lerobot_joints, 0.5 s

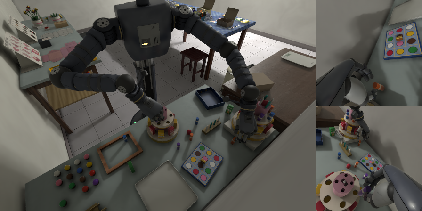R joints 68 49 -73 108 75 -60 19, 512 -116 203, -15 9 -98, 75 66 -6, 9, tips 15 34 124, 24 58 126, 6 58 125, -10 43 56, -22 42 51. L joints 61 36 -70 59 74 -44 -9, 694 247 79, -1 0 -100, -89 46 0, 27, tips 15 -26 124, 23 -68 125, 6 -68 125, -10 -40 66, -21 -39 59. Torso joints 760. Base. Camera 936 -235 740, -66 21 -73, 35 94 -5
{"right_j1.pos": 67.7, "right_j2.pos": 49.0, "right_j3.pos": -72.7, "right_j4.pos": 108.4, "right_j5.pos": 74.9, "right_j6.pos": -59.8, "right_j7.pos": 19.4, "right_grip.pos": 10, "right_thumb_x.pos": 15.1, "right_thumb_y.pos": 33.5, "right_thumb_z.pos": 124.3, "right_index_x.pos": 24.1, "right_index_y.pos": 57.6, "right_index_z.pos": 126.0, "right_middle_x.pos": 5.7, "right_middle_y.pos": 57.8, "right_middle_z.pos": 124.7, "right_ring_x.pos": -10.1, "right_ring_y.pos": 42.5, "right_ring_z.pos": 56.0, "right_little_x.pos": -21.8, "right_little_y.pos": 41.8, "right_little_z.pos": 51.0, "left_j1.pos": 61.3, "left_j2.pos": 35.6, "left_j3.pos": -69.7, "left_j4.pos": 59.3, "left_j5.pos": 74.2, "left_j6.pos": -44.3, "left_j7.pos": -8.9, "left_grip.pos": 28, "left_thumb_x.pos": 15.2, "left_thumb_y.pos": -25.9, "left_thumb_z.pos": 124.2, "left_index_x.pos": 23.4, "left_index_y.pos": -67.5, "left_index_z.pos": 125.0, "left_middle_x.pos": 6.2, "left_middle_y.pos": -68.0, "left_middle_z.pos": 125.1, "left_ring_x.pos": -9.8, "left_ring_y.pos": -40.0, "left_ring_z.pos": 65.9, "left_little_x.pos": -21.3, "left_little_y.pos": -39.2, "left_little_z.pos": 59.4, "t1.pos": 760.0, "forward.pos": 0.0, "left.pos": 0.0, "turn_left.pos": 0.0}

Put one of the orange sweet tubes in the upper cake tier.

{"right_j1.pos": 66.3, "right_j2.pos": 47.9, "right_j3.pos": -74.8, "right_j4.pos": 108.1, "right_j5.pos": 72.9, "right_j6.pos": -57.1, "right_j7.pos": 20.1, "right_grip.pos": 0, "right_thumb_x.pos": 16.9, "right_thumb_y.pos": 43.8, "right_thumb_z.pos": 121.3, "right_index_x.pos": 22.3, "right_index_y.pos": 49.4, "right_index_z.pos": 123.0, "right_middle_x.pos": 6.0, "right_middle_y.pos": 55.2, "right_middle_z.pos": 123.4, "right_ring_x.pos": -10.5, "right_ring_y.pos": 42.0, "right_ring_z.pos": 56.6, "right_little_x.pos": -21.4, "right_little_y.pos": 41.6, "right_little_z.pos": 51.1, "left_j1.pos": 61.3, "left_j2.pos": 35.5, "left_j3.pos": -69.6, "left_j4.pos": 59.2, "left_j5.pos": 74.3, "left_j6.pos": -44.2, "left_j7.pos": -9.0, "left_grip.pos": 28, "left_thumb_x.pos": 15.2, "left_thumb_y.pos": -25.3, "left_thumb_z.pos": 124.6, "left_index_x.pos": 23.1, "left_index_y.pos": -68.0, "left_index_z.pos": 125.5, "left_middle_x.pos": 6.2, "left_middle_y.pos": -68.3, "left_middle_z.pos": 125.1, "left_ring_x.pos": -9.8, "left_ring_y.pos": -40.0, "left_ring_z.pos": 66.0, "left_little_x.pos": -21.1, "left_little_y.pos": -39.3, "left_little_z.pos": 59.4, "t1.pos": 760.3, "forward.pos": 0.0, "left.pos": 0.0, "turn_left.pos": 0.0}
